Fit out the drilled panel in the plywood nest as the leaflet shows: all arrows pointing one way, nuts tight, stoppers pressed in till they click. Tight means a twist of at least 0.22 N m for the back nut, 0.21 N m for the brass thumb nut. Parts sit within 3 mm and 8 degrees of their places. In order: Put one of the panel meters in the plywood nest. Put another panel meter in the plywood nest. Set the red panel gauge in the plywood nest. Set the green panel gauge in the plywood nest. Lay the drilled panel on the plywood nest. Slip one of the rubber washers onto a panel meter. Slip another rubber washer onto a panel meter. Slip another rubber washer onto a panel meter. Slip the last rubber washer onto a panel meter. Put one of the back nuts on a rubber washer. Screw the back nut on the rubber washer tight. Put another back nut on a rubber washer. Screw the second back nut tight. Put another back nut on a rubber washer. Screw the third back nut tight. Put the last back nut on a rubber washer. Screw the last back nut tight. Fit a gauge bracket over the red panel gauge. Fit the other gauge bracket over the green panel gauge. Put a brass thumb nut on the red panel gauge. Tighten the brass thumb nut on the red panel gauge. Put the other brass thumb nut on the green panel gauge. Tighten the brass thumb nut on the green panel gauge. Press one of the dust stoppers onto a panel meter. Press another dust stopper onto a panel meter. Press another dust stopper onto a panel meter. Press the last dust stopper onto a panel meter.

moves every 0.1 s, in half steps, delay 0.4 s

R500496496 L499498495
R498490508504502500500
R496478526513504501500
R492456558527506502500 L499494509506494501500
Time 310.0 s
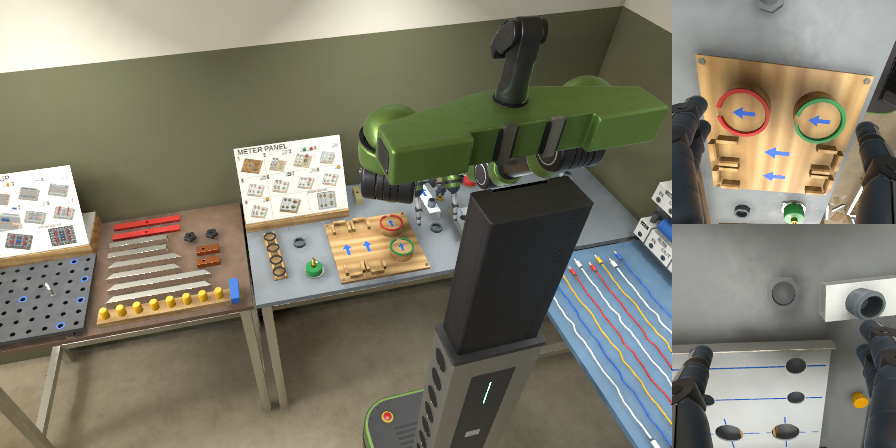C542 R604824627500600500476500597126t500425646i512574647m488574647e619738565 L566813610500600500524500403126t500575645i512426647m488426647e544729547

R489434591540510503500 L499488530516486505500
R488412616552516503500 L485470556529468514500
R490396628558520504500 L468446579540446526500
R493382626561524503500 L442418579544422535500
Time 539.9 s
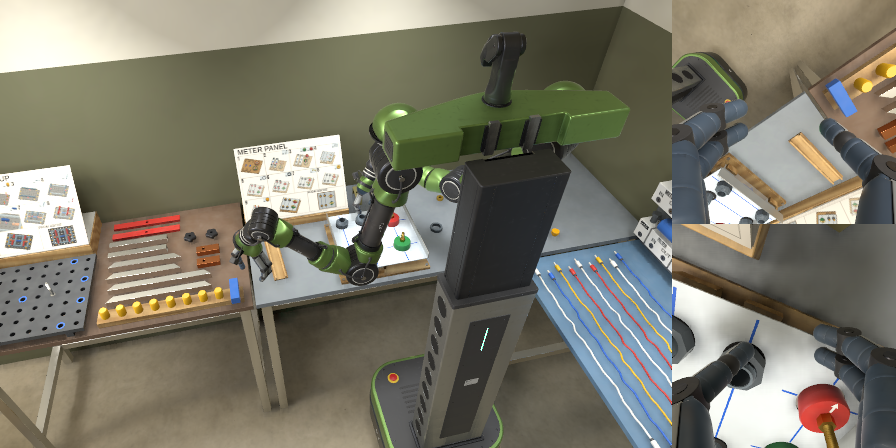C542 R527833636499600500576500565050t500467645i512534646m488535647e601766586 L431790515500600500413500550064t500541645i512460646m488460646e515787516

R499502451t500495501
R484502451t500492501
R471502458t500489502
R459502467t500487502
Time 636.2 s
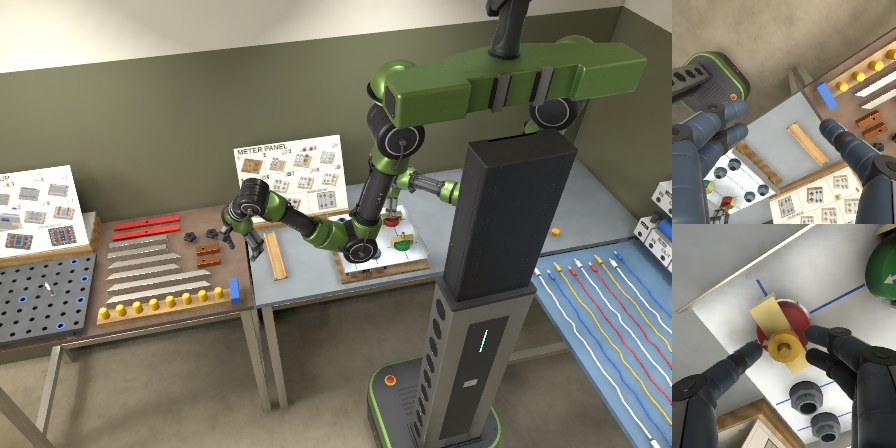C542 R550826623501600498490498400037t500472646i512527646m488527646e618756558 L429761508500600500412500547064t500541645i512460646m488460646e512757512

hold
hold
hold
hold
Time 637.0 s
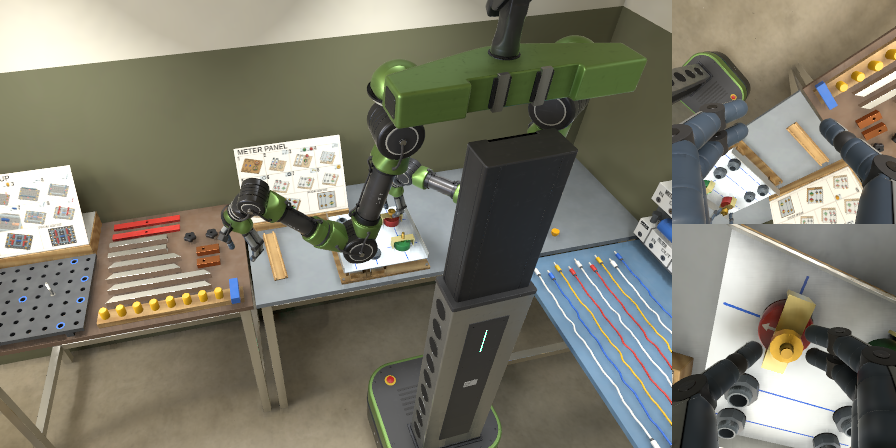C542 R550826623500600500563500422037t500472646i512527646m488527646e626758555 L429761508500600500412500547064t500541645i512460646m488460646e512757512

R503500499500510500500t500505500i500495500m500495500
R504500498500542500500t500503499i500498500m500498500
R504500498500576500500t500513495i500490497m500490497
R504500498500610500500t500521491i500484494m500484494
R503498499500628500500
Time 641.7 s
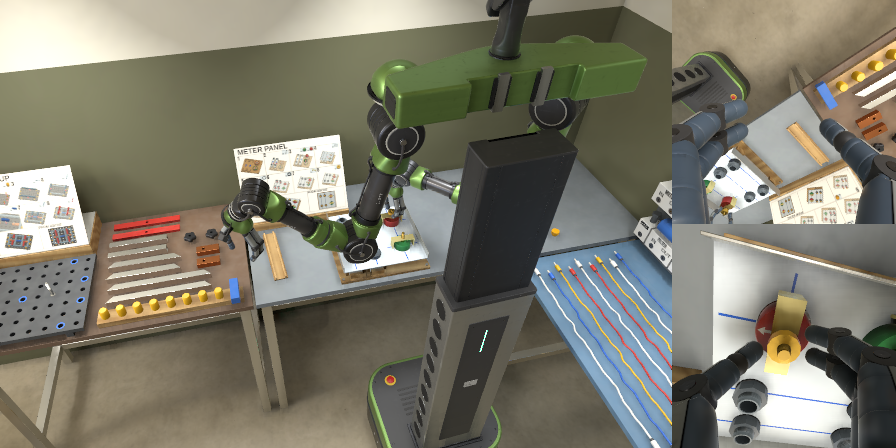C542 R550826623501600499555499417037t500473645i512527646m488526647e626758555 L429761508500600500412500547064t500541645i512460646m488460646e512757512

hold
R501500498t500505500i500496500m500495500
R501502498
R501502498500502500500t500505500i500496500m500495500
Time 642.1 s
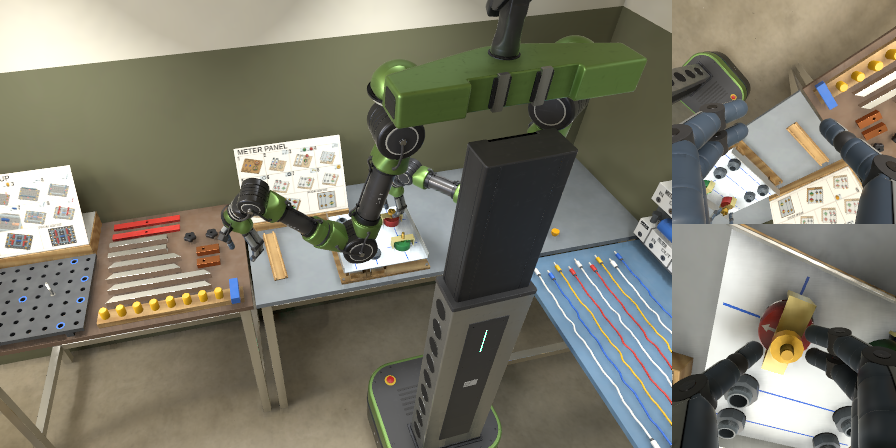C542 R550826624500600500563500423037t500473645i512527646m488526647e627758555 L429761508500600500412500547064t500541645i512460646m488460646e512757512

R504500498500510500500t500505500i500496500m500495500
R504500498500542500500i500496500
R504500498500578500500i500496500m500499500
R503500499501610498500t500504498i500498499m500496498
R504498500501630498500t500509496i500495498m500493497
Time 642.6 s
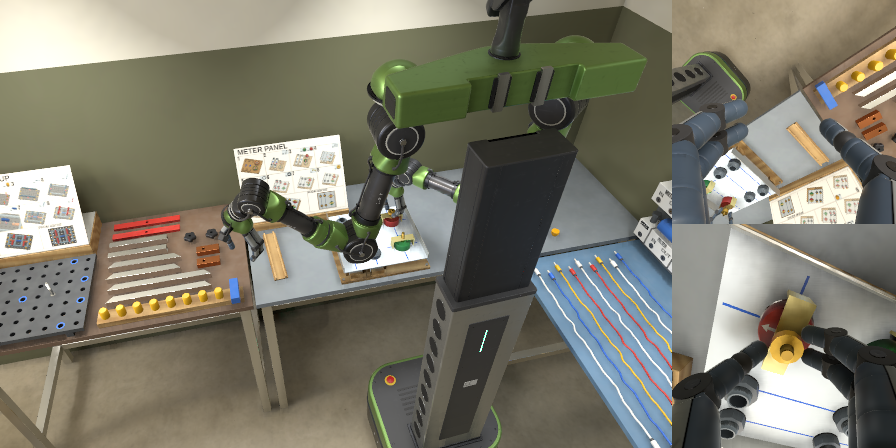C542 R550827624500600499563500422028t500477645i512523646m488522647e626758555 L429761508500600500412500547064t500541645i512460646m488460646e512757512

R504498500503640499500t500511496i500495498m500492498
R504496500503644499500t500512496i500493498m500493498
R504496500503644499500t500516494i500490497m500490497
R503496499503644499500t500517493i500489496m500488496
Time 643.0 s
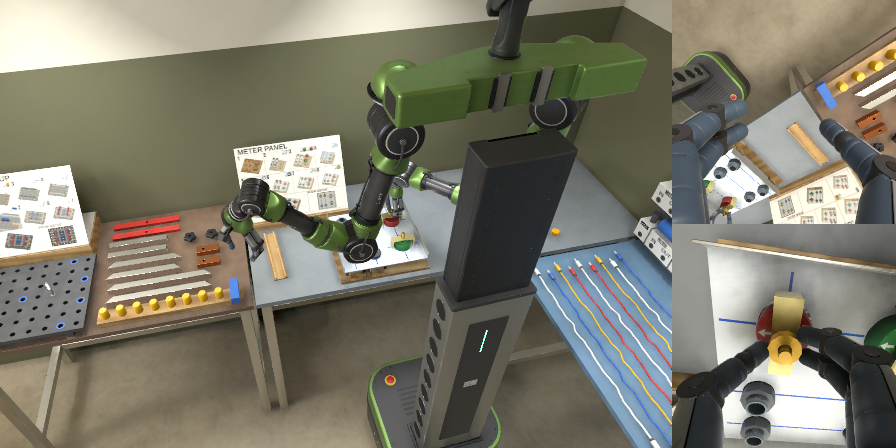C542 R550827623500600499535499406023t500479646i512519646m488519646e624758556 L429761508500600500412500547064t500541645i512460646m488460646e512757512

R504496498501644498500
R504496498501646498500t500514494i500490497m500489496
R504496498499646497500m500489496
R502496497498644499500
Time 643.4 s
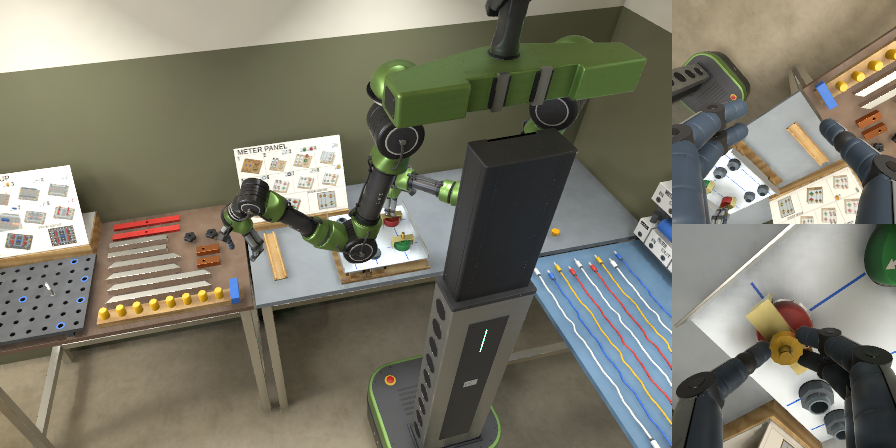C542 R550827623499600499460499408019t500481644i512518645m488518646e614754561 L429761508500600500412500547064t500541645i512460646m488460646e512757512

R502496497498644499500
R502496497498642499500
R504496498498614499500
R503496499498570499500
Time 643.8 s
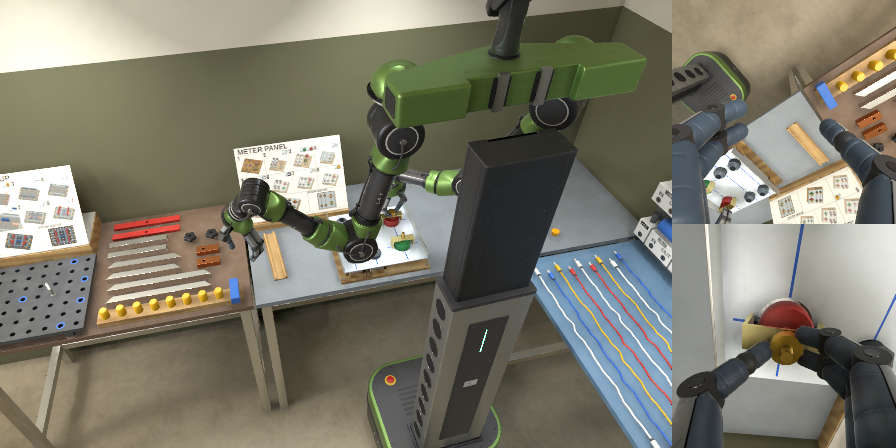C542 R550827623499600500406499465019t500482644i512518645m488518646e603748569 L429761508500600500412500547064t500541645i512460646m488460646e512757512

R503496499497532501500
hold
R503496499499504502500
hold
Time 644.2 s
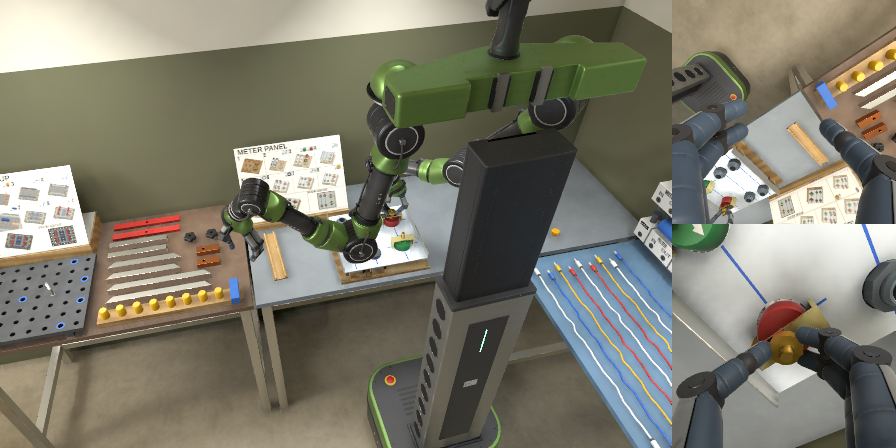C542 R550827623500600501408499538019t500482644i512518646m488518646e598742578 L429761508500600500412500547064t500541645i512460646m488460646e512757512

Rt500513495
hold
Rt500509497i500493498m500493498
R503496499499498502500t500502500i500498500m500498500
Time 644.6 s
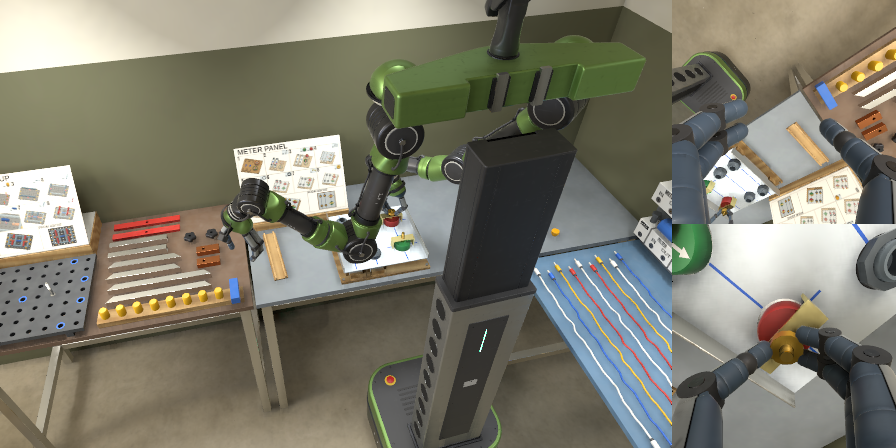C542 R550827623500600500414500551019t500482644i512519646m488518646e597741579 L429761508500600500412500547064t500541645i512460646m488460646e512757512

R503496499499496502500t500499500i500501500m500501500
Rt500498500i500502500m500502500
R503496499502484501500t500497499i500503499m500503499
R500496500502446501500t500495500i500505500m500505500
R500494500502404501500t500494500i500506500m500506500
R500496500500374500500t500495501i500504501
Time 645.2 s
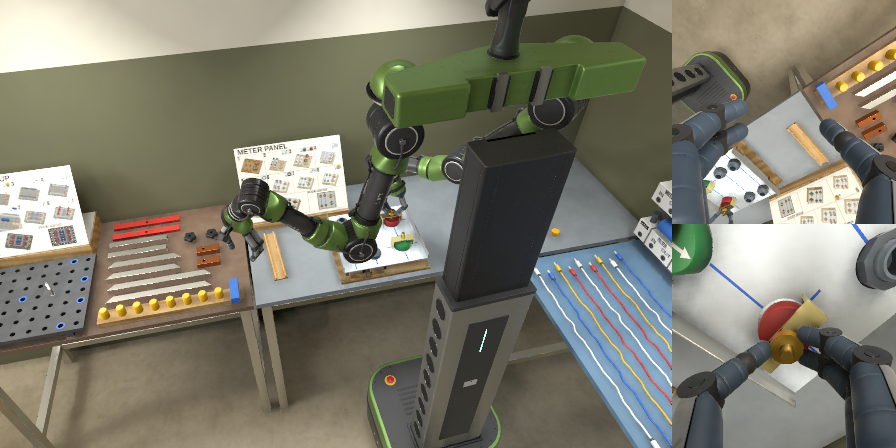C542 R550827623500600500414500551022t500481645i512520646m488519646e598741580 L429761508500600500412500547064t500541645i512460646m488460646e512757512

R503496499500362500500
R503498499501358498500
R504498500503356499500t500499501
R504498500503356499500
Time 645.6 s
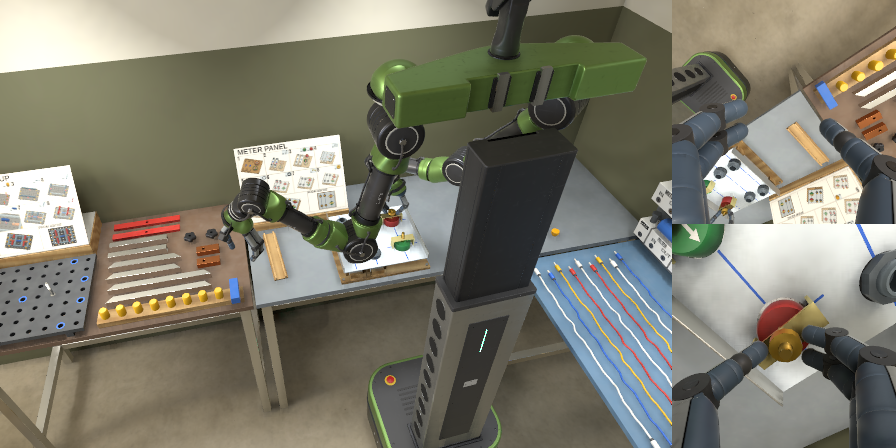C542 R550826623499600500405499530031t500476644i512525646m488524646e598742577 L429761508500600500412500547064t500541645i512460646m488460646e512757512

R504498500503354499500t500499500
R503498499503354499500
R503498499503354499500
R501498498503356502500
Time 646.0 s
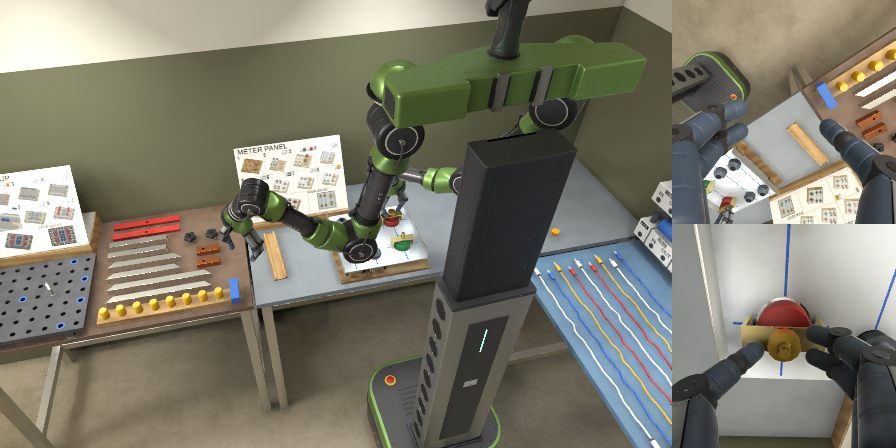C542 R550826623499600499410499456037t500473645i512527647m488527646e604748569 L429761508500600500412500547064t500541645i512460646m488460646e512757512

R500498500503358502500
R500500500502364504500
R499500502502372504500
R499500502502408504500
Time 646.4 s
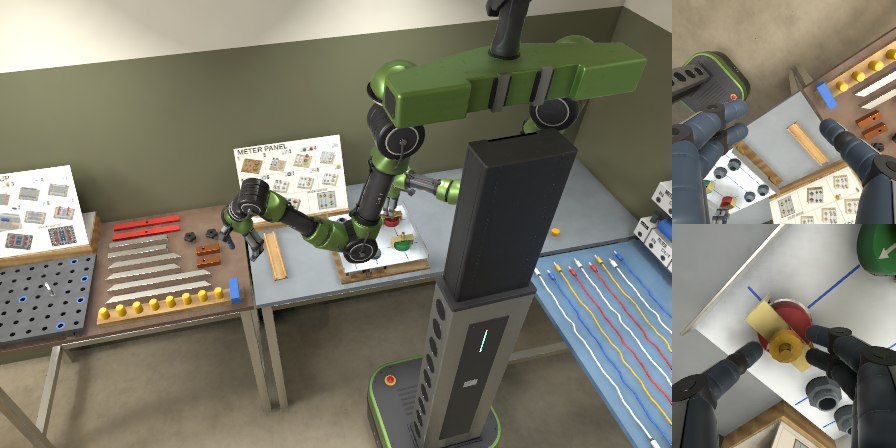C542 R550826623500600498469499405038t500472645i512527647m488527646e615755560 L429761508500600500412500547064t500541645i512460646m488460646e512757512

R499498502502446504500
hold
hold
hold
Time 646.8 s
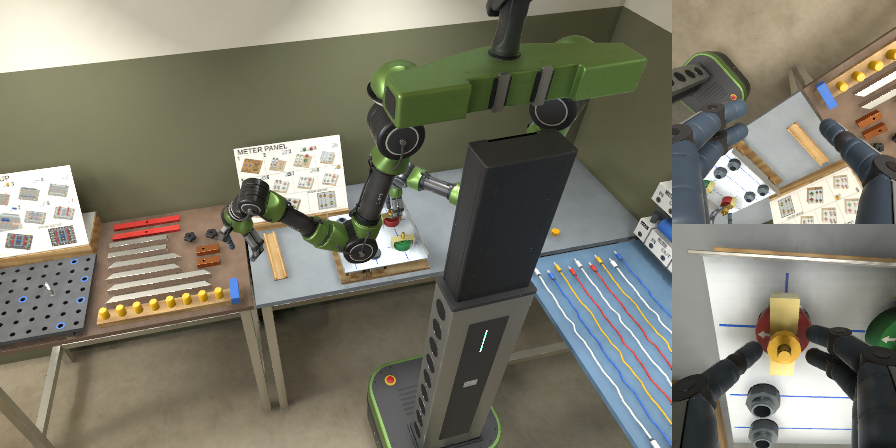C542 R550827623501600499543498410038t500472645i512527647m488527646e625758556 L429761508500600500412500547064t500541645i512460646m488460646e512757512

hold
hold
R504500500t500505500i500494500m500496501
hold
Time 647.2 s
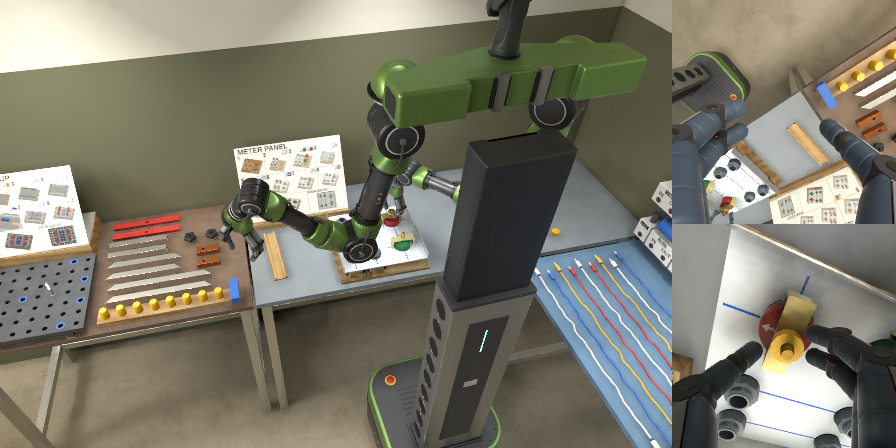C542 R549826624500600500563500422038t500472645i512527647m488527646e626758555 L429761508500600500412500547064t500541645i512460646m488460646e512757512

R505500499499502502500t500505500i500494500m500495500
R504500498499510502500t500505500i500495500m500494500
R504500498500542500500t500503499i500497499m500496499
R504500498500578500500t500513495i500489496m500489496
R503498499500610500500t500517493i500487495m500486495
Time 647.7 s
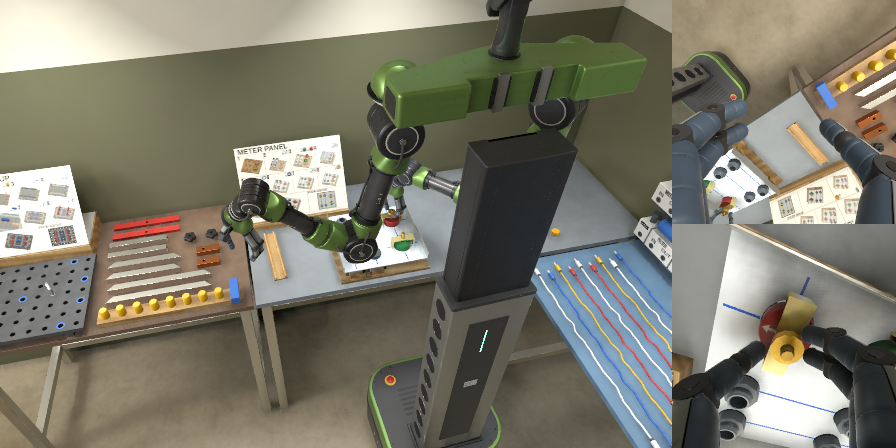C542 R550827624500600500563500422030t500476645i512523647m488524647e626758555 L429761508500600500412500547064t500541645i512460646m488460646e512757512

R503498499500628500500t500518493i500488496m500486495
R502496501501638498500t500519492i500488496m500485495
R503496499501644498500
R503496499501646498500t500518493
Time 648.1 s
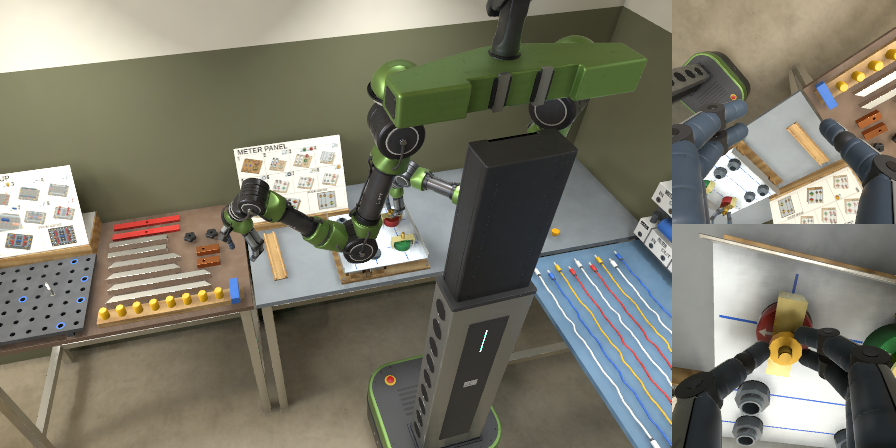C542 R550827623500600499542499409020t500480644i512517645m488519646e626758555 L429761508500600500412500547064t500541645i512460646m488460646e512757512

R503496499501646498500t500517494
R503496499501646498500
R503496499499646497500
R503496499499646497500t500515494i500489496m500486495
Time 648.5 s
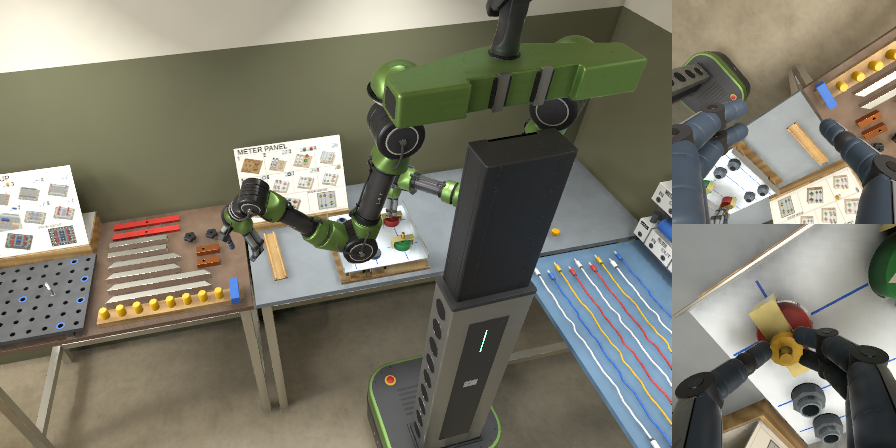C542 R550827623499600498469498405019t500482644i512516645m488519646e617755559 L429761508500600500412500547064t500541645i512460646m488460646e512757512

R503496499499644497500t500514495m500487496
R503496499498644496500i500490497
R503496499497644498500t500513495m500488496
R504496500497614498500i500491497
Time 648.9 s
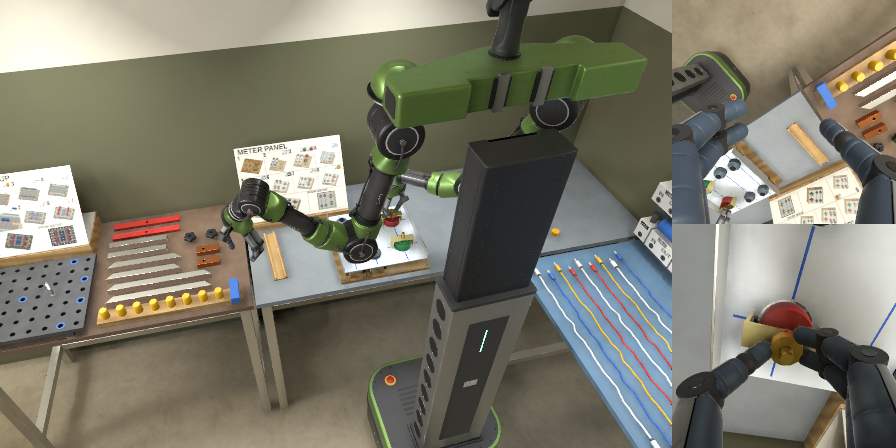C542 R550827623498600500411498455019t500482644i512516645m488519646e606750567 L429761508500600500412500547064t500541645i512460646m488460646e512757512

R504496500498572499500
Rt500512496
hold
Rm500489497
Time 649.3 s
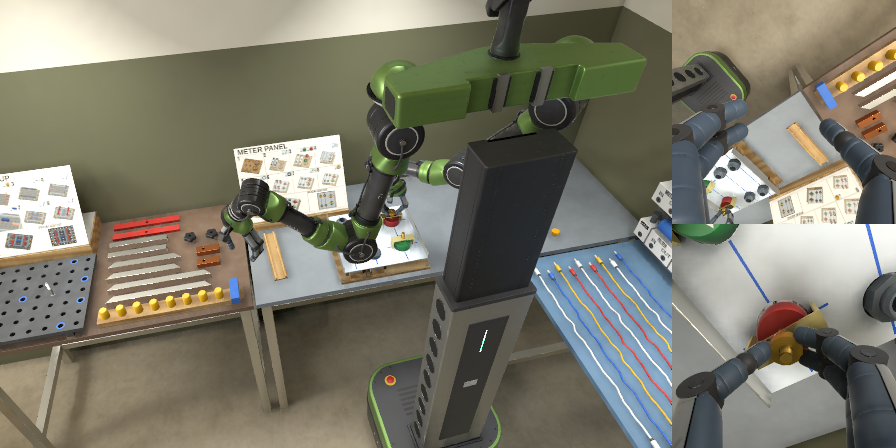C542 R550827623499600501405499531019t500481644i512517646m488519646e598743576 L429761508500600500412500547064t500541645i512460646m488460646e512757512

Ri500491497
R503498499500500500500
hold
hold
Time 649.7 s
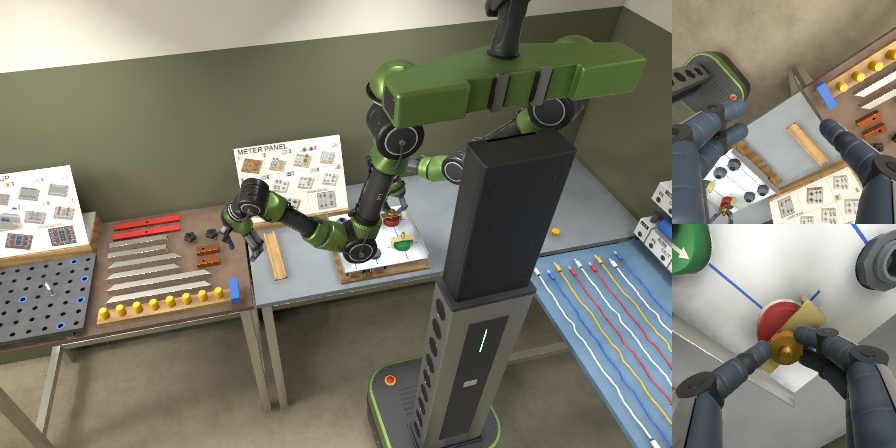C542 R550827623500600501414500551019t500481644i512517646m488519646e598741579 L429761508500600500412500547064t500541645i512460646m488460646e512757512

hold
R504498500499498502500t500508497i500493497m500491497
R504496500499496502500t500503499i500498499m500497499
Rt500499500i500501500m500501500
R504496500497490501500t500498500i500502500m500502500
R503494502499454502500t500497500i500503500m500503500
R503494502499412502500t500496500i500503500m500504500
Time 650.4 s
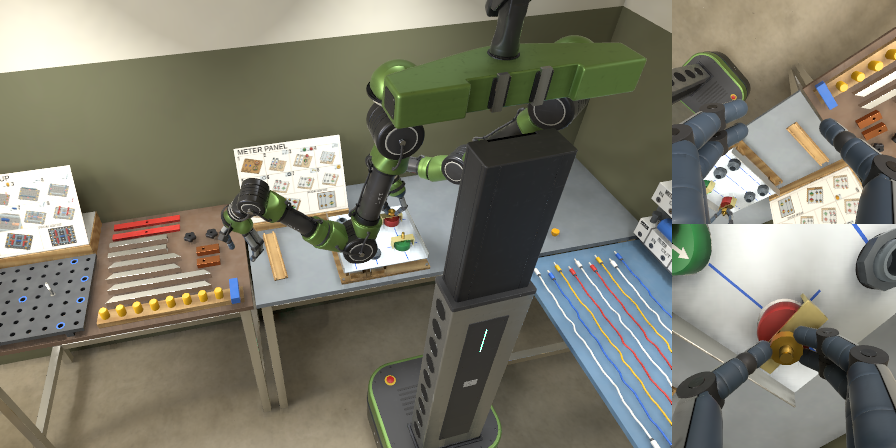C542 R550827623500600501414500551020t500481644i512517646m488520646e597741579 L429761508500600500412500547064t500541645i512460646m488460646e512757512

R503496499499378502500t500494500i500507500m500505500
R504496498500364500500t500495501
R501496498501358498500
R503498499503356499500
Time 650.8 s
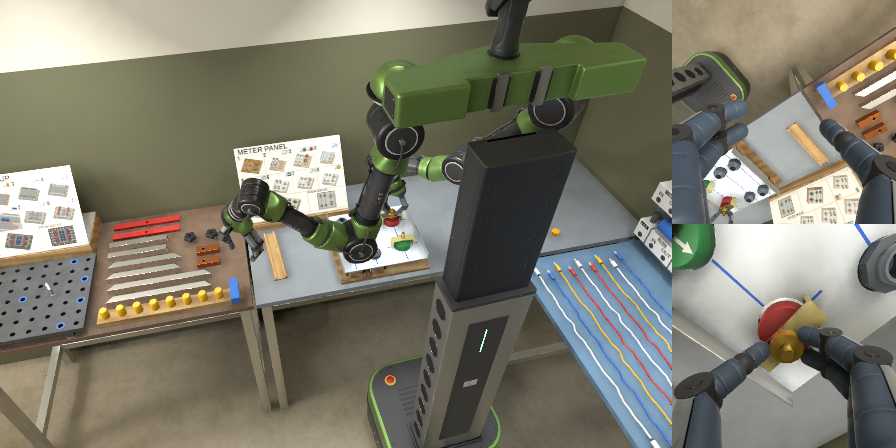C542 R551827623500600500411500545025t500479645i512520646m488522647e598741579 L429761508500600500412500547064t500541645i512460646m488460646e512757512

R503498499503356499500t500499500
R504498500503356499500
R503498499503356499500
R503498499503356502500
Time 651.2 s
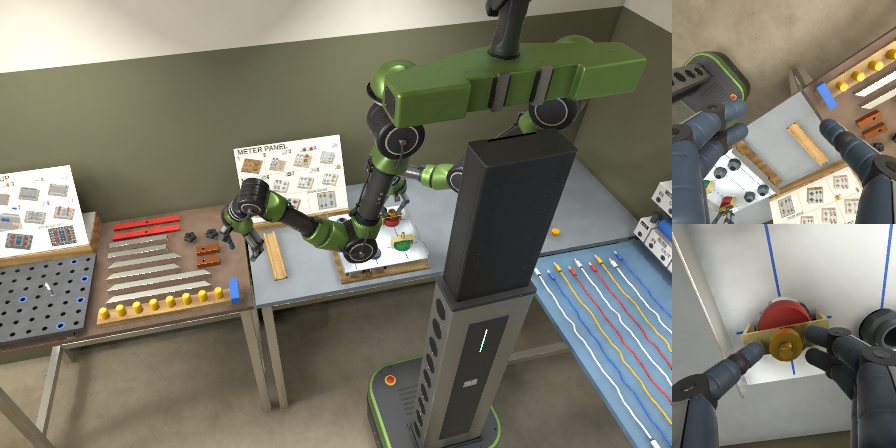C542 R550826623499600499403498478036t500473645i512527646m488527647e602746571 L429761508500600500412500547064t500541645i512460646m488460646e512757512

R501498498503356502500
R501498498503356502500
R500500500503362502500
R500500500502368504500
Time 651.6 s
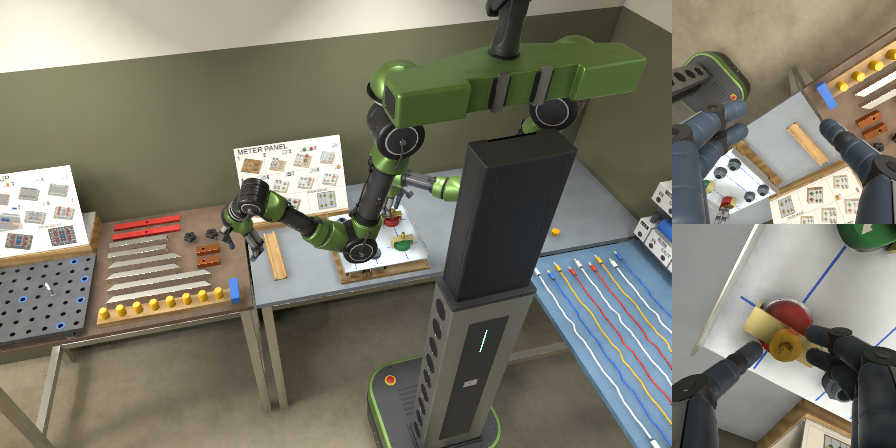C542 R550826624500600498447499415038t500472645i512527646m488527647e612753562 L429761508500600500412500547064t500541645i512460646m488460646e512757512

R499500502502400504500
R499498502502440504500
R499498502
hold
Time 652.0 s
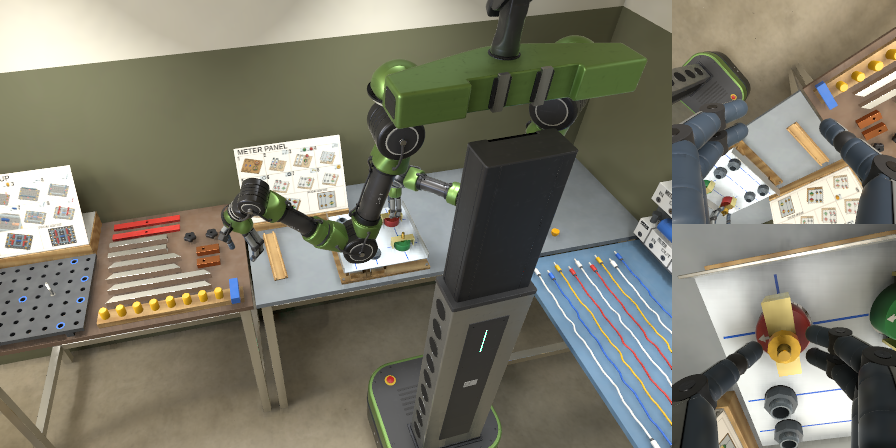C542 R550826623501600499523498403038t500472645i512527646m488527647e623757556 L429761508500600500412500547064t500541645i512460646m488460646e512757512

hold
R504500498499498502500
hold
hold
